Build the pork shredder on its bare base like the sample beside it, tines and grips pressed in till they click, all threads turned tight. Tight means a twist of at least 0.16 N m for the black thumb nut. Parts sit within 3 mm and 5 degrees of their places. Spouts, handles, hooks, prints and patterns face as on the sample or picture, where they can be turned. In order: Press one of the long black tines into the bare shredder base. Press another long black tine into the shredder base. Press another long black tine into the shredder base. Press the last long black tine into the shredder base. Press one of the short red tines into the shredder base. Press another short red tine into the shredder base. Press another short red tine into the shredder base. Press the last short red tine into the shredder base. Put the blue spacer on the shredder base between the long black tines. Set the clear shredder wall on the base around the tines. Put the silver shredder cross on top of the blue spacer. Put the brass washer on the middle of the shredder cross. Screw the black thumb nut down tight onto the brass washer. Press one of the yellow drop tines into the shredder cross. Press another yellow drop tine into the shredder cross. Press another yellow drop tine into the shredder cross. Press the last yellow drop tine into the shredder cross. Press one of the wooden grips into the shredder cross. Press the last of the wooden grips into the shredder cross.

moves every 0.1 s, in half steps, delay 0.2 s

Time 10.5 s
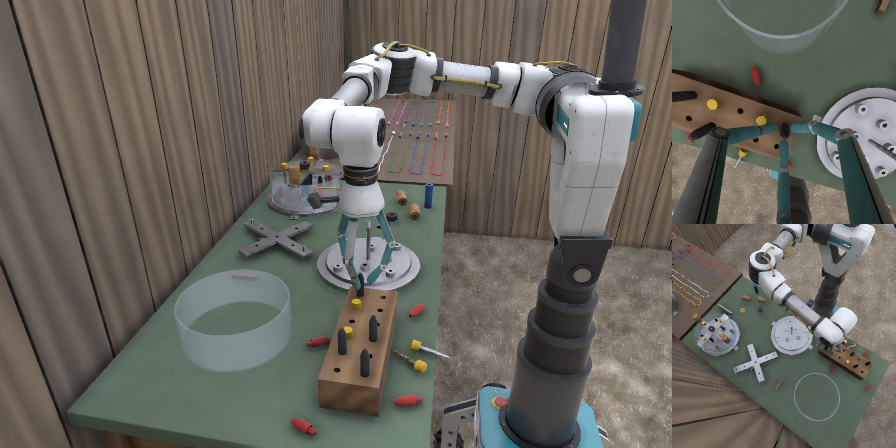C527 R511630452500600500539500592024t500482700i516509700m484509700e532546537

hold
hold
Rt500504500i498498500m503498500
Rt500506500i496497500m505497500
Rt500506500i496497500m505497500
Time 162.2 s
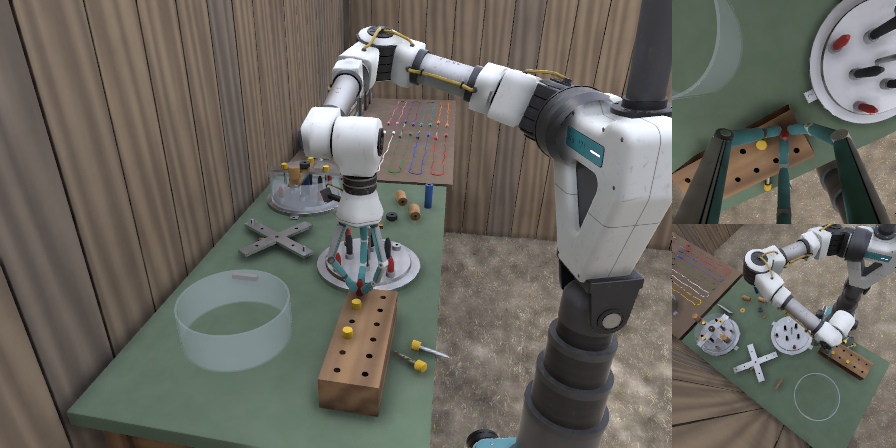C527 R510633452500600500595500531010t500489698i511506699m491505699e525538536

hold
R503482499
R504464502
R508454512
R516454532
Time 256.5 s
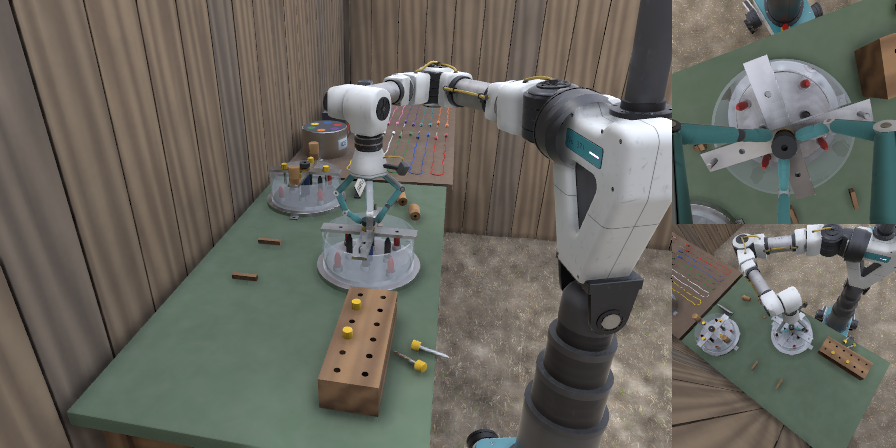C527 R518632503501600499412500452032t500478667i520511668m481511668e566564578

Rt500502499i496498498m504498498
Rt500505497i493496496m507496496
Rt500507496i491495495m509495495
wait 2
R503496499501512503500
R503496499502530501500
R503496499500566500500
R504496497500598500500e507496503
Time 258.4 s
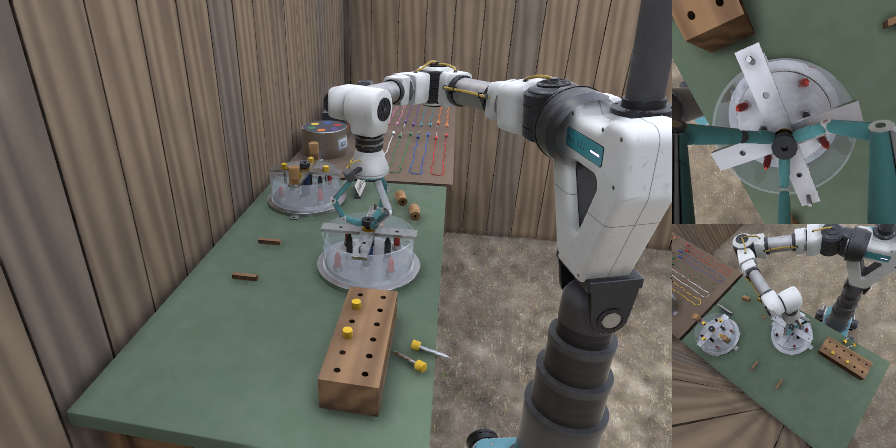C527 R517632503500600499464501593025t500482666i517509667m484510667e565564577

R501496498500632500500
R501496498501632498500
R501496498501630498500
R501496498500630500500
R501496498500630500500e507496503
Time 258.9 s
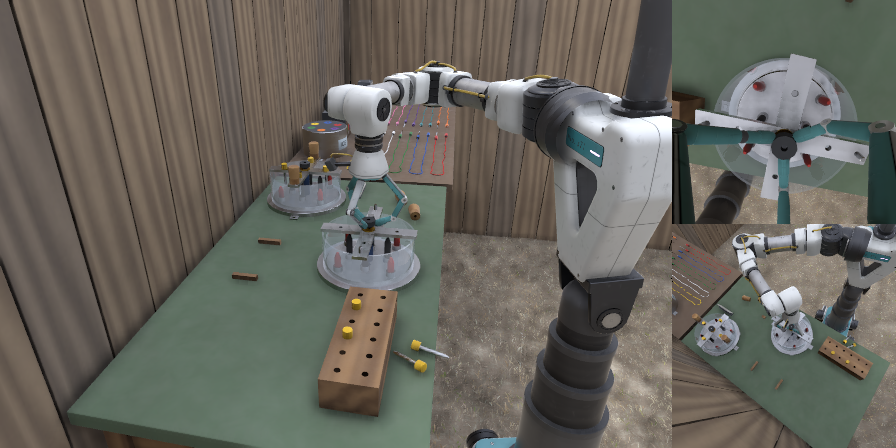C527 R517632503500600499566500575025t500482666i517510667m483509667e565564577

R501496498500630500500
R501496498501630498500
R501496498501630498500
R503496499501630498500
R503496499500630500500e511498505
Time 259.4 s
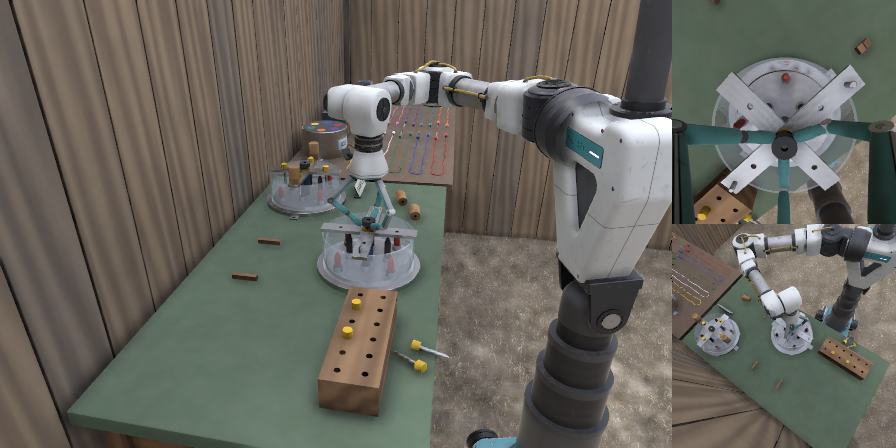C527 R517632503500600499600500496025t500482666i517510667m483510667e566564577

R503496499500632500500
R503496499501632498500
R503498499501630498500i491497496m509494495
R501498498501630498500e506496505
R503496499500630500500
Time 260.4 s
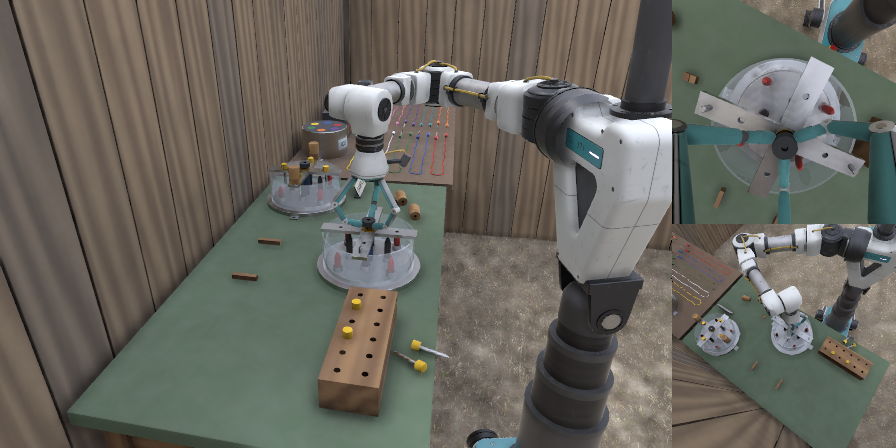C527 R518632503500600499464499407026t500482666i517510667m483510667e566563578

Rt500498500i501502500m498501500
Rt500497500i502502500m497502500
R504498497
hold
Rt500499501
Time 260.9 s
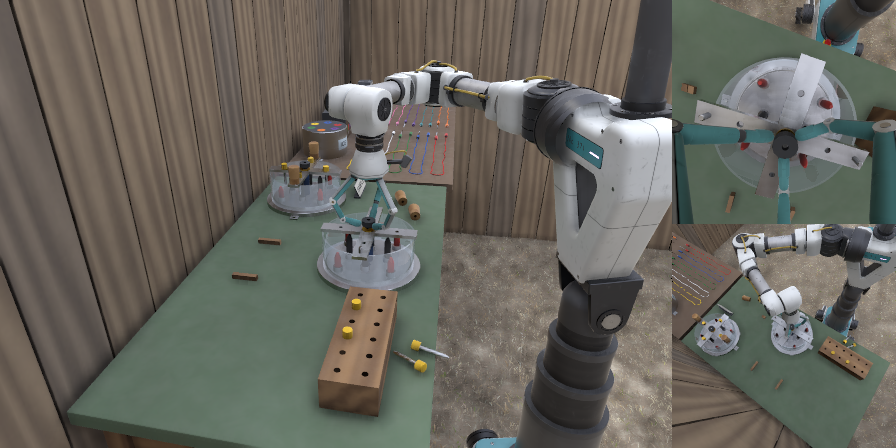C527 R517632503500600499459499409034t500477667i521512668m479512668e566563578

Rt500499501
R501498498500488500500
R501498498500470500500t500499500
R501498498500434500500
R502498496500400500500
R502498496500378500500
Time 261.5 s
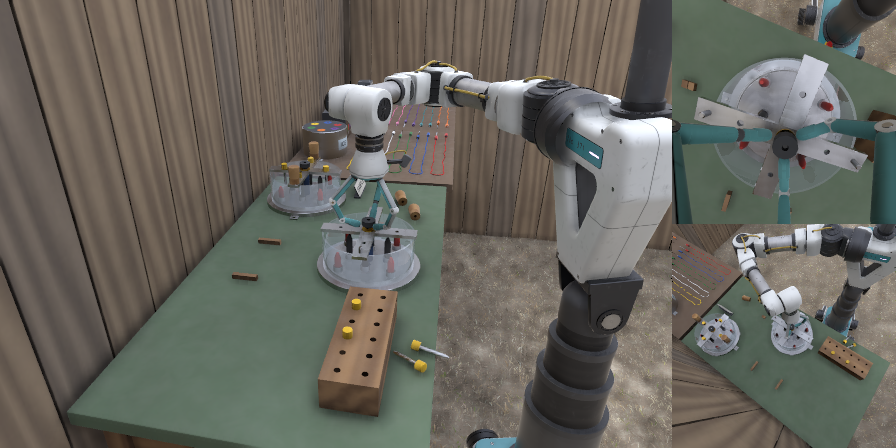C527 R517632503500600499469499405036t500475668i521512668m479512668e566564578

R501498498500370500500e505496503
R501498498499370502500
R501496498499370502500
R502498496499368502500
R502498496501368503500
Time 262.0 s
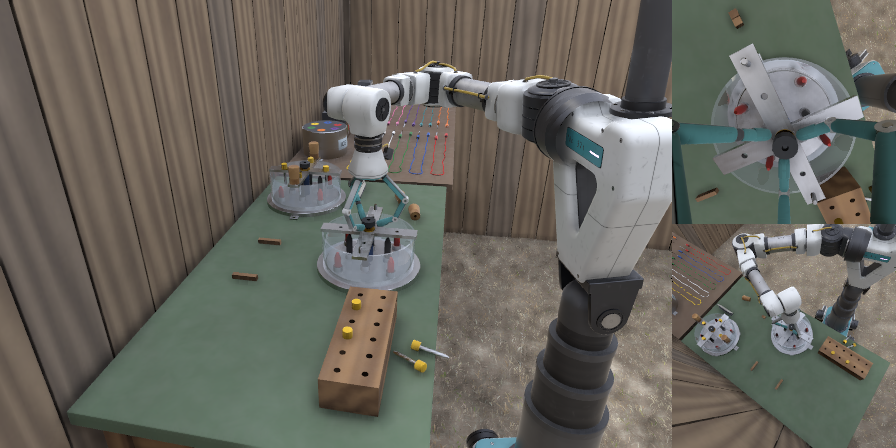C527 R517632503501600499548499412037t500475668i521512668m479512668e566563578

R502498496501368503500
R502496496501368503500e504496502
R502496496499368502500
R502496496500370500500
R504498497500370500500
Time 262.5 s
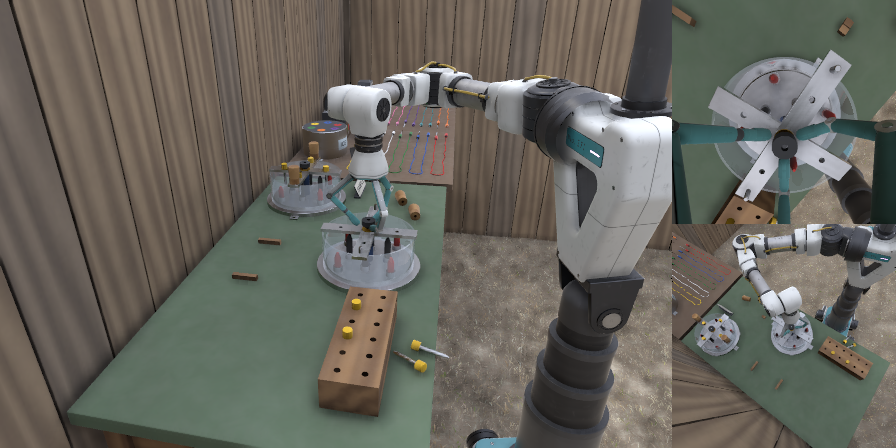C527 R517632503500600499600500492037t500475668i521512668m479512668e565564577

R504498497499368502500
R504498497499368502500e509496504
R503498499499368502500
R504496497501370503500
R504498497499370502500
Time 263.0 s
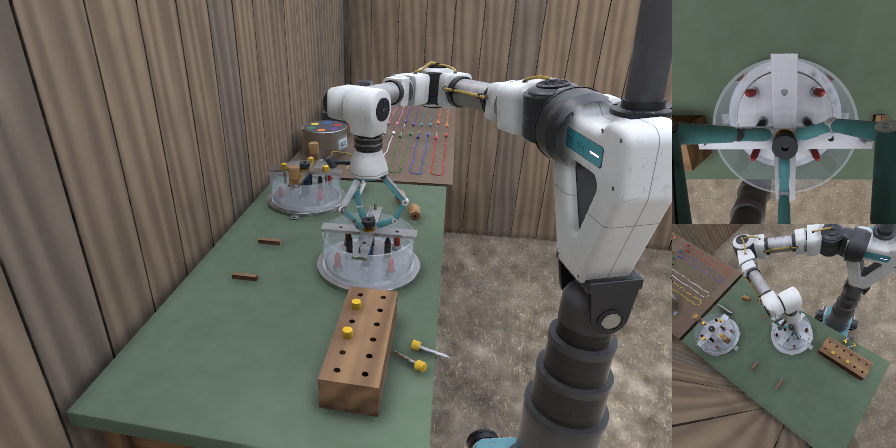C527 R517632503500600499552501585037t500475668i521512668m479512668e565563577

R504498497499368502500
R503498499500368500500
R503498499502368501500e506496505
R503498499501368503500
R503496499499368502500
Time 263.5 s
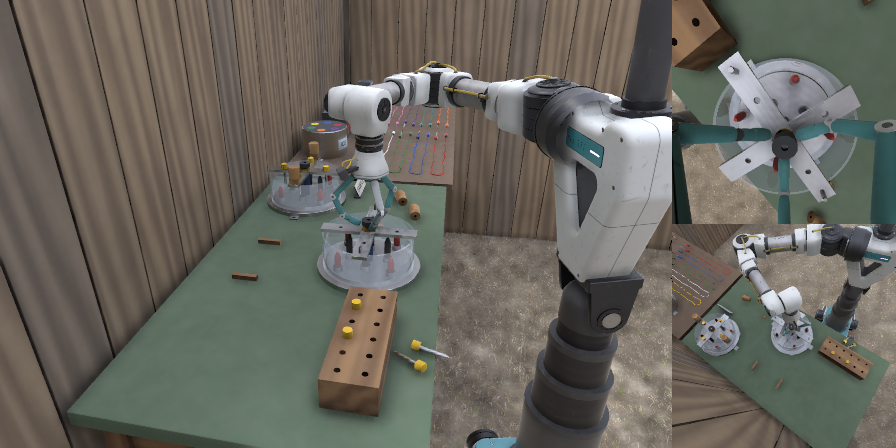C527 R518632503500600499457501590037t500475668i521512668m479512668e565564577

R503496499500370500500
R503498499500370500500
R501498498500368500500
R503498499499368502500e511496505
R503498499499376502500
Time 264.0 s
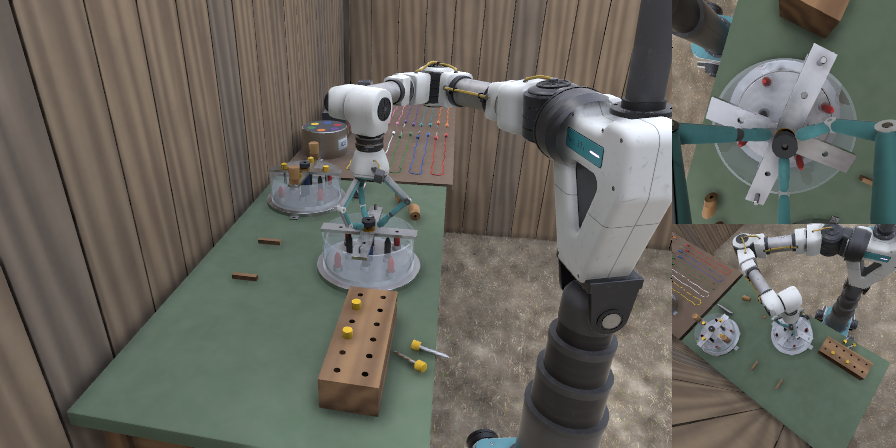C527 R518632503500600499403500523037t500475668i521512668m479512668e566564578

R503498499499412502500
R502498496
hold
Rt500503500i497498500m503498500
Rt500505500i496497500m504497500
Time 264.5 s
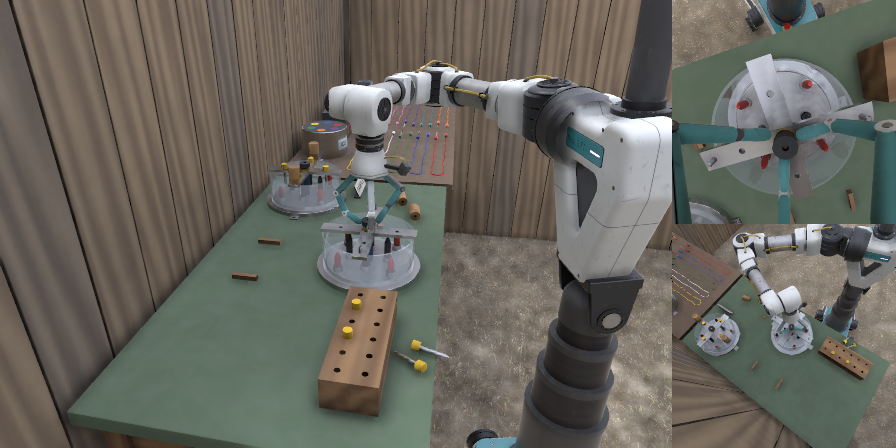C527 R518632503500600499414499448037t500475668i521512668m479512668e566564578

Rt500505500i496497500m504497500
Rt500505500i495498500m505497500
Rt500501499i498499499m502499499
Rt500504497i495497497m505498497
Rt500506496i492495495m508496495
Rt500507496i491495495m509495495
hold
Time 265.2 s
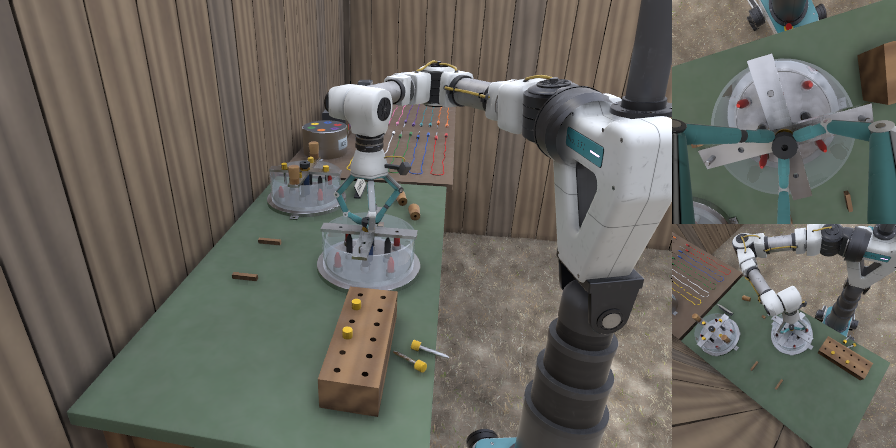C527 R518632503500600499415499448027t500480667i517510668m483510668e566564578

Ri492496496
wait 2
R503496499502512501500
R503496499503530499500
R502496496501566498500
R502496496501598498500
R502496496500620500500
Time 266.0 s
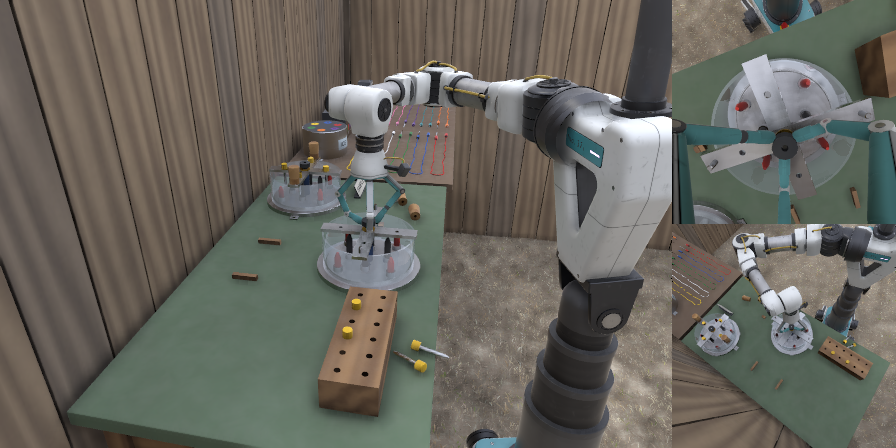C527 R518632503500600499407500463026t500481666i517509667m484510667e566564577

R502496496500628500500t500505498i492498496m506495496e507496503
R502496496500630500500t500503499i494499497m505496497
R501496498501632498500t500504499i493498497m506496497
R501496498501632498500t500505498
R502496496501630498500m507495496
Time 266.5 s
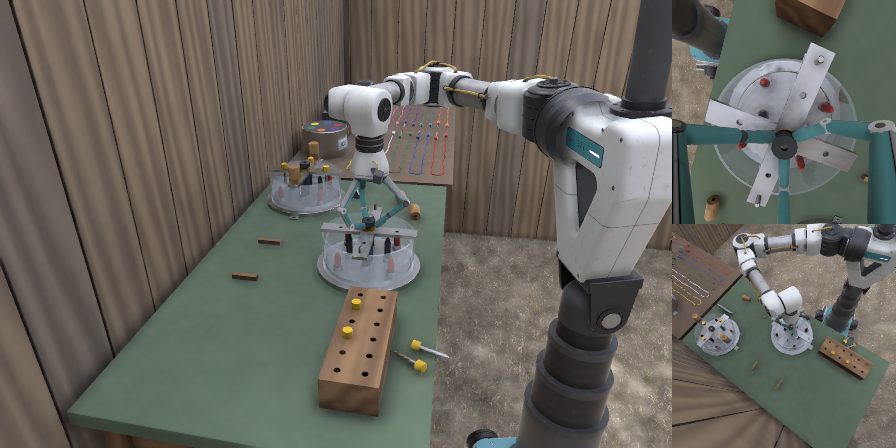C527 R518632503500600499410500544026t500481667i517509667m483510667e566564578

R502496496500630500500t500506497i492497496e507496503
R501496498500630500500i491497496m508495496
R501496498500630500500
R501496498501630498500m508494495
R501496498501630498500
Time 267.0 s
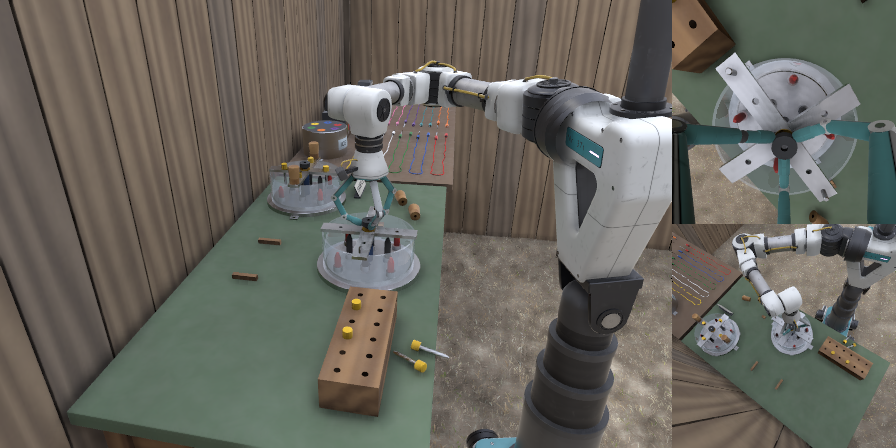C527 R517632503500600499498501600026t500481667i517509667m483510667e565564577

R501496498501630498500e505498503
R501496498500630500500
R501496498500632500500
R503496499500632500500
R501496498501630498500
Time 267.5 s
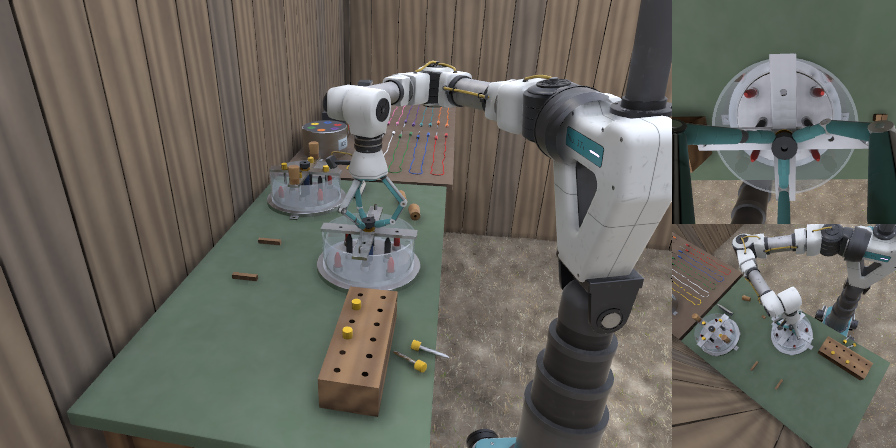C527 R517632503500600499576501565026t500481667i517509667m483510667e565564577

R503496499501630498500e505496503
R501496498501630498500
R503496499501630498500
R503496499501630498500
R503496499501630498500
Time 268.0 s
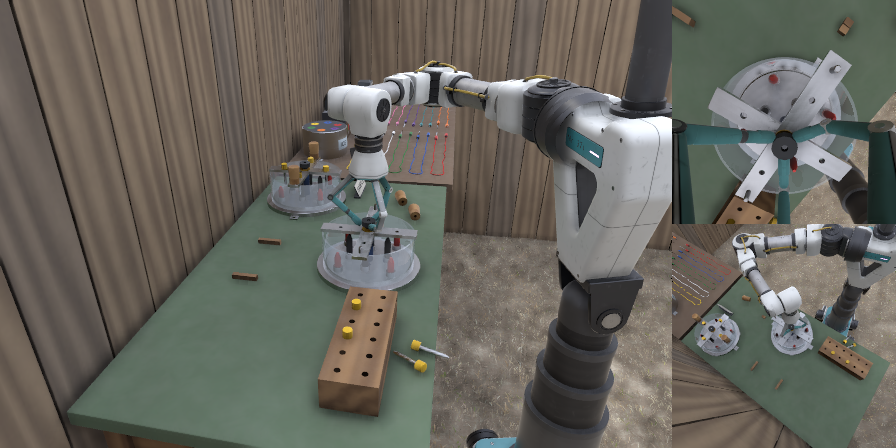C527 R517632503500600499593500463025t500481667i517509667m483510667e566564578

R503496499500630500500e506496501
R503496499500630500500
R503496499500632500500
R503496499501632498500
R504496497501624498500t500504498i493498497m506496496
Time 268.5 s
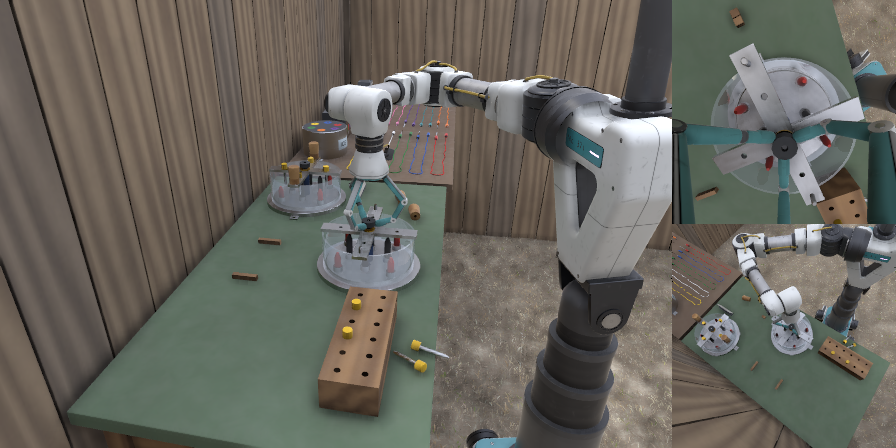C527 R517633503500600499521499402025t500481667i517509667m483510667e566564578

R501496498500586500500t500501499i498499499m502498499
R501496498500544500500t500499500i501500500m499500500
Rt500499500i501501500m499501500
Rt500498500i501501500m498501500
Rt500498500i501501500m498501500
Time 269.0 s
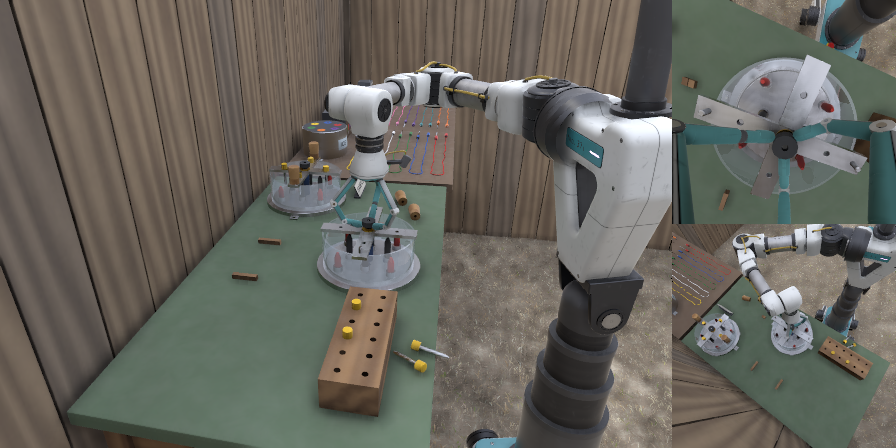C527 R517632503500600500464500407028t500480667i519509667m482510668e566564578

Rt500497500i502502500m497501500
R504498497
hold
Rt500499500m499501500
R503498499500498500500
R501498498500488500500i500501500
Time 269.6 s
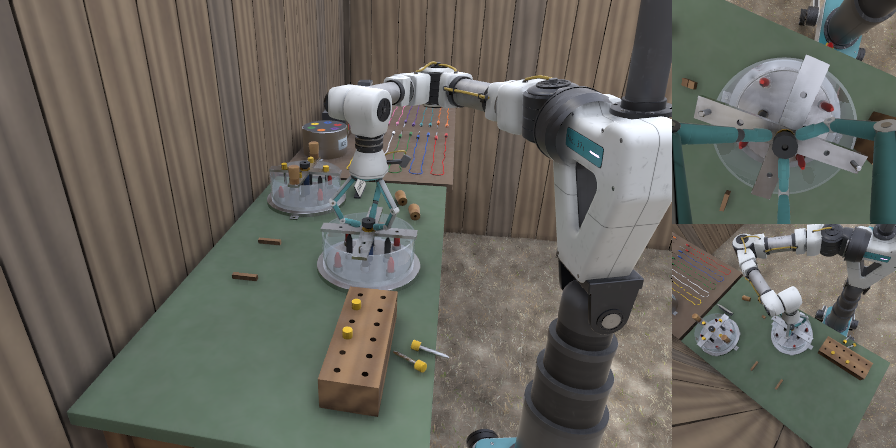C527 R518632503500600500464500407036t500476667i521512668m479512668e566564578

R501498498500470500500
R502498496500434500500e508494506
R501498498499402502500
R501496498499380502500
R501496498499372502500
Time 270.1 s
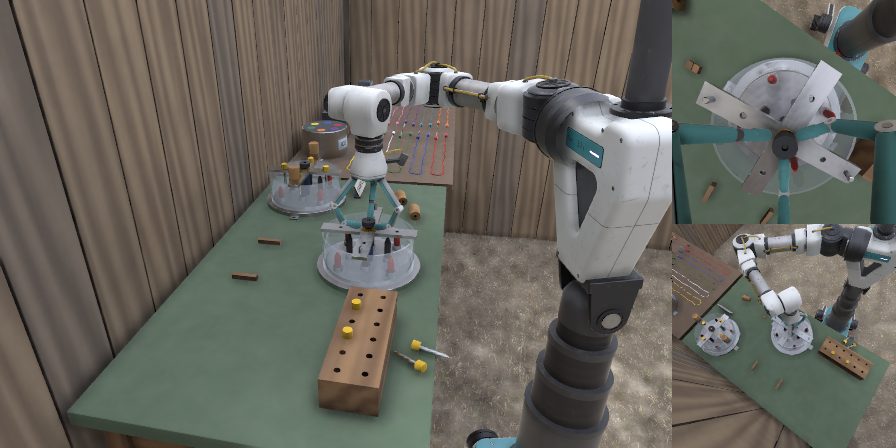C527 R517633503500600499488499401037t500476667i521513668m478513668e566564578

R502498496500370500500
R502498496502370501500
R502498496501370503500e504496502
R502498496499370502500
R502496496499370502500
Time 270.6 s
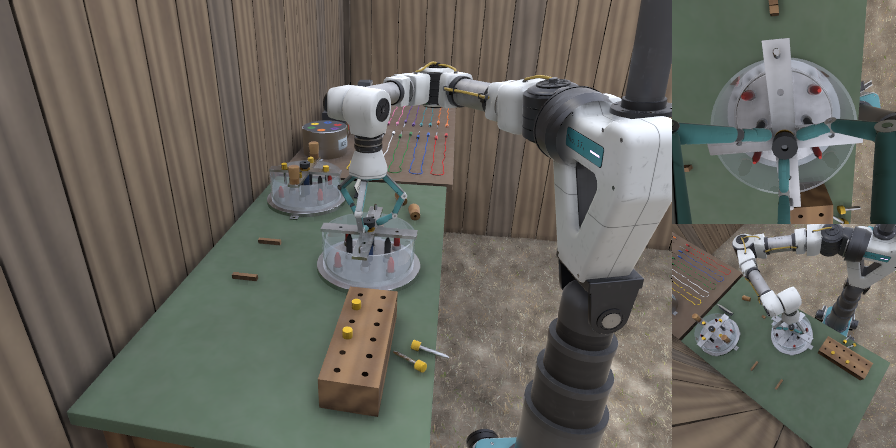C527 R517632503500600499574499433037t500476667i521513668m478513668e566564578

R502496496499370502500
R502498496499370502500
R502498496499370502500e504498500
R504498497502370501500
R504498497501370503500
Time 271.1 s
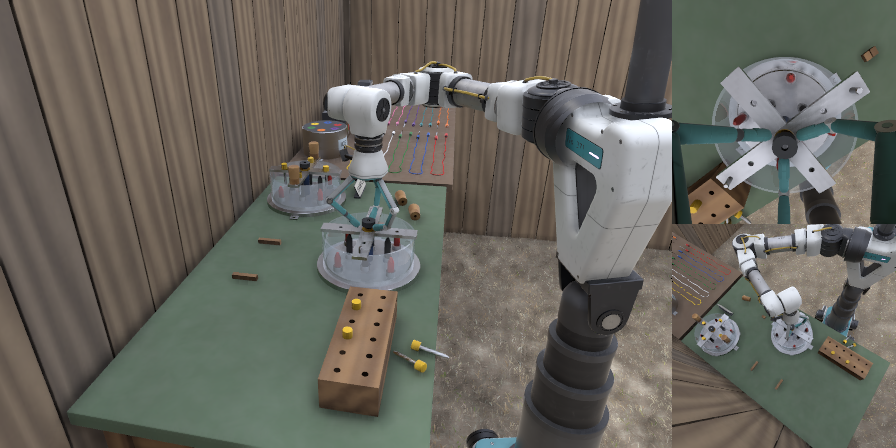C527 R517632503500600499597500525037t500476667i521513668m478513668e566564578

R504498497499370502500
R503498499499370502500
R503496499500370500500e505498503
R504498497500370500500
R504498497499370502500
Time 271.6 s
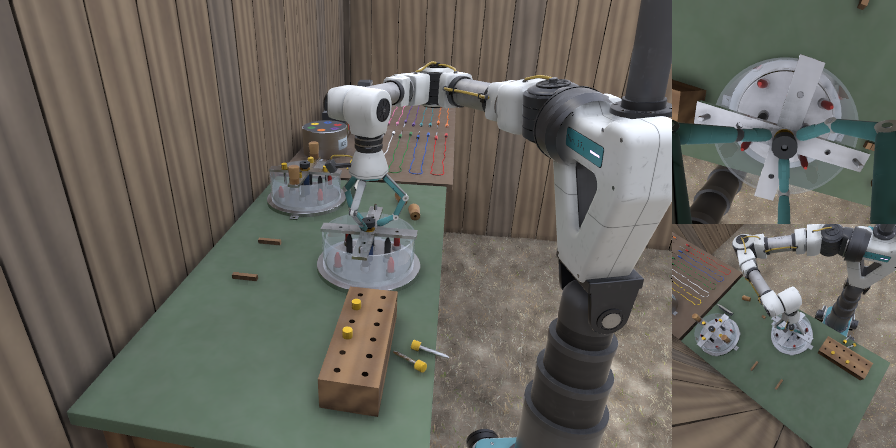C527 R517632503500600499523501597037t500476667i521513668m478513668e566564577

R504498497499370502500
R503498499499370502500e507496503
R503496499501370503500
R503498499501370503500
R503496499499370502500
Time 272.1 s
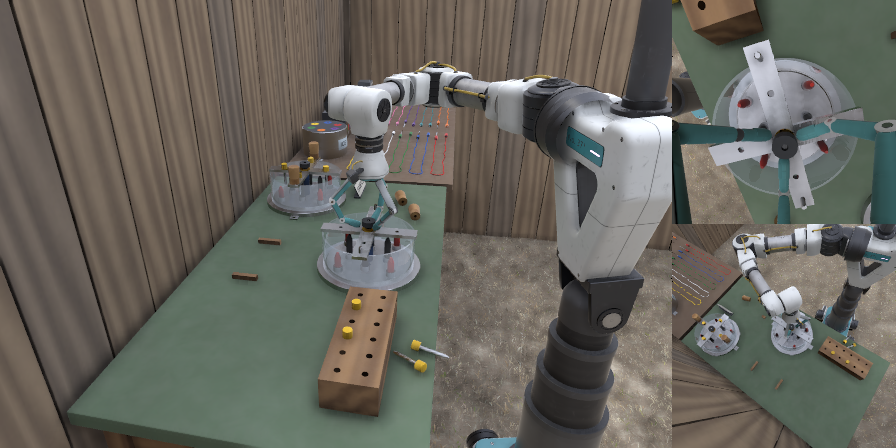C527 R518633503500600499439501579037t500476667i521513668m478513668e566564577

R503498499500370500500
R501498498500370500500
R501498498502370501500e506496505
R503498499501378503500
R503496499500414500500
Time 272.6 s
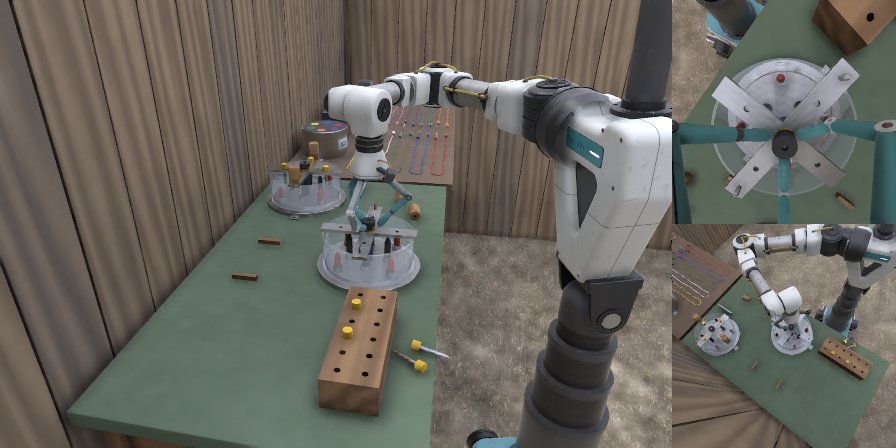C527 R518632503500600499400500493037t500476667i521513668m478513668e566564578

R504498497500456500500
hold
R502498496t500502501i498498500m503499500
Rt500504501i496497500m504497500
R501496498500500500500t500505500i496497500m504497500
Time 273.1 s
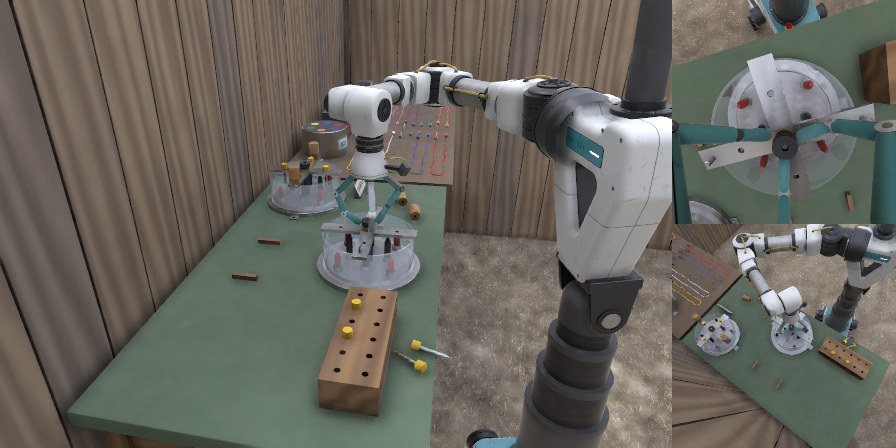C527 R518633503500600499415500448037t500476667i521512668m478513668e566563578

Rt500505500i495498500m504497500
Rt500501500i499500500m501500500
Rt500503498i496498498m504498498
Rt500506496i493496496m507496496
Rt500508495i490495494m509495494
Rt500507496m508496495
Rt500505497i492496496m506497497
Rt500504498i494497497m505497498
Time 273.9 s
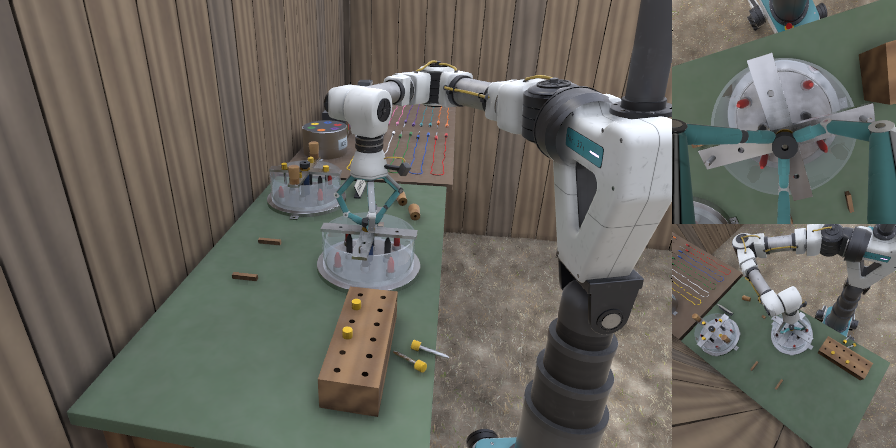C527 R518633503500600499415500448025t500481667i517510667m483509667e566564578

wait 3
R504496497500514500500
R504496497500530500500
R502498496500564500500
R502498496501592498500
R502496496501612498500
R502496496501618498500e504498502
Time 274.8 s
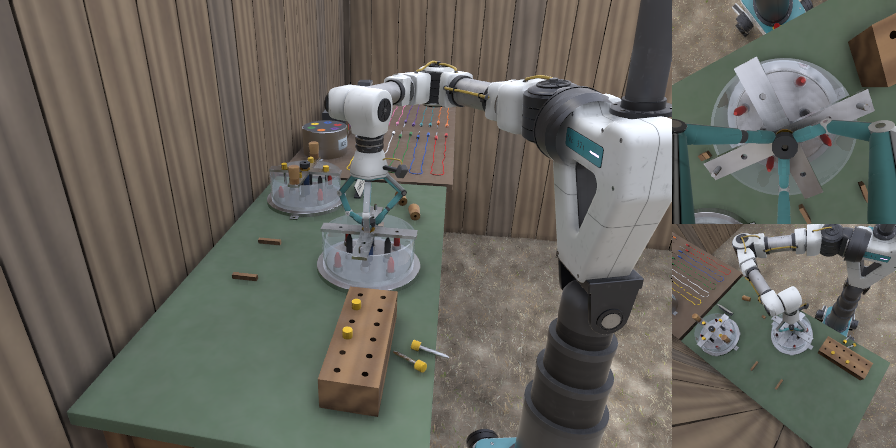C527 R518633503500600499405500470026t500481667i517510667m483510667e566564578

R502496496500620500500
R502496496500620500500
R502498496500620500500
R501498498501620498500
R501496498501620498500e504496502
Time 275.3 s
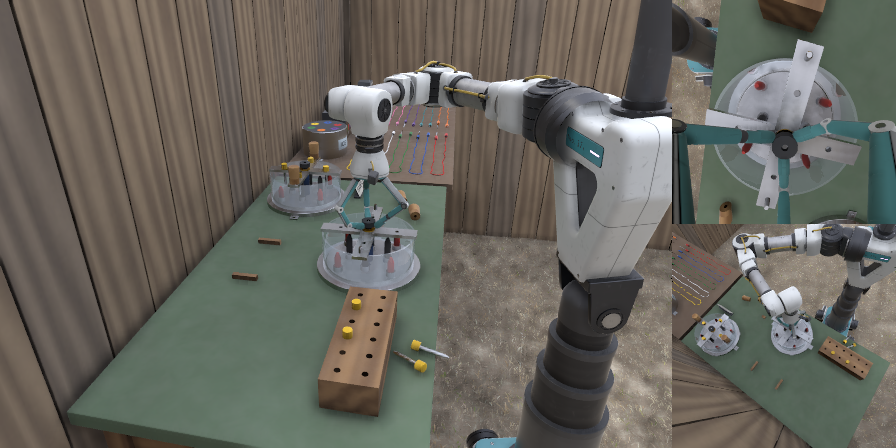C527 R518633503500600499422501562026t500481667i517509667m483510667e566564578

R501496498501620498500
R501496498501622498500
R501498498500622500500
R501498498500620500500
R501496498500620500500
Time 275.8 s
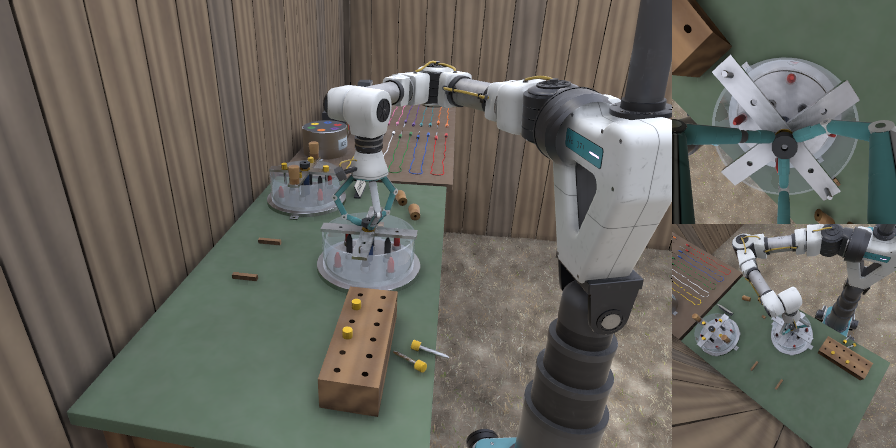C527 R518633503501600499492501600026t500481667i517509667m483510667e565564577

R501496498501620498500e508496506
R501498498501614498500
R501496498500580500500
R501496498500542500500
hold
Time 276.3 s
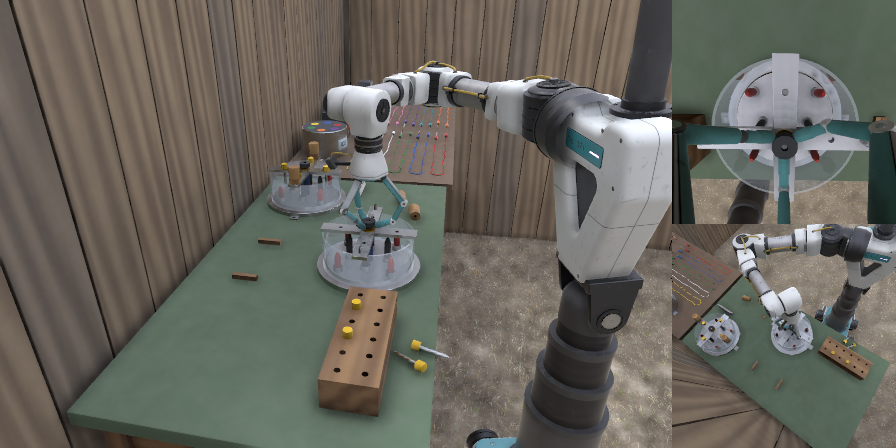C527 R517633503500600499572500569026t500481667i517509667m483510667e565564577

hold
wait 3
R503498499500512500500t500505498i492496496m507496496
R503498499500526500500m508496496
R503496499500536500500
R501496498500540500500m508496496
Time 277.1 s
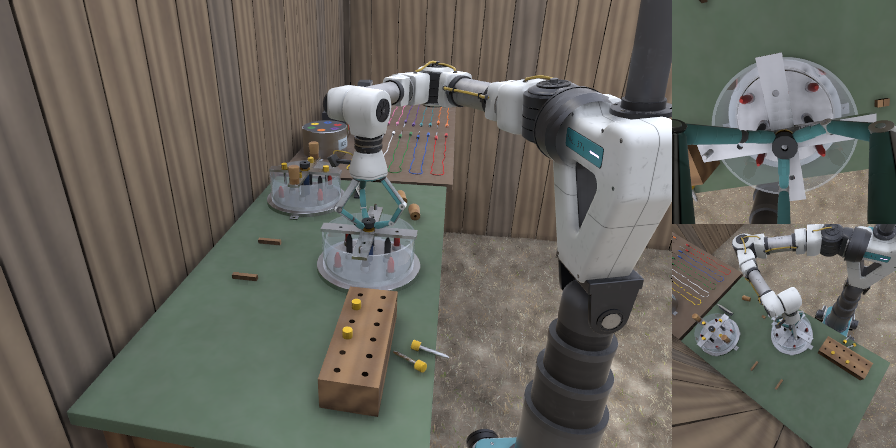C527 R517633503500600499580500560026t500481667i517509667m483510667e565564577

R501496498500540500500
R501496498500540500500
R503496499500538500500
R503496499500538500500
R503496499500538500500
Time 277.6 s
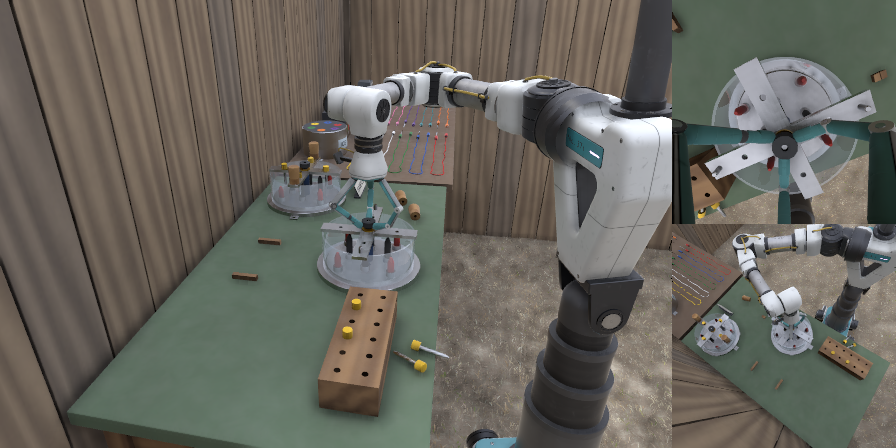C527 R517633503500600499594500534026t500481667i517509667m483510667e566564577

R503498499500538500500
R503498499501538498500
R503496499501540498500
R501496498500540500500
R503496499500538500500e507494503
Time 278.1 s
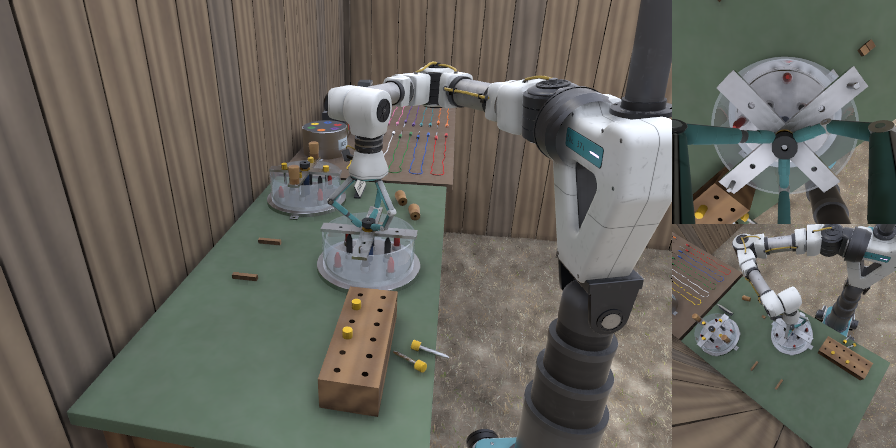C527 R517633503500600499600500506026t500481667i517509667m483510667e566564578

R503496499500538500500
R503496499500538500500
R503498499500540500500t500506497i490496495m508494494
R503496499500538500500t500507497i489496495m509492494
R501496498500538500500t500508496i488497494m510491493
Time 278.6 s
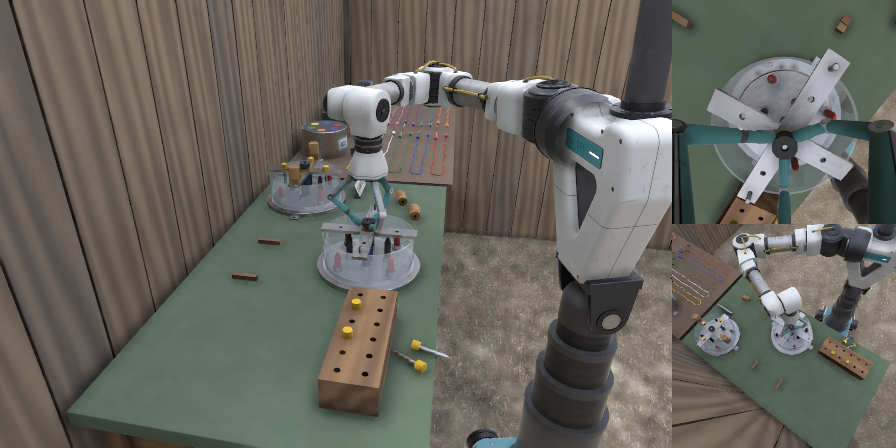C527 R517633503500600499597499476026t500481667i517508667m484511667e566564578

R501496498500538500500
R501496498500540500500i487498494
R501496498500540500500m510490493
R501496498500540500500
R501496498500538500500
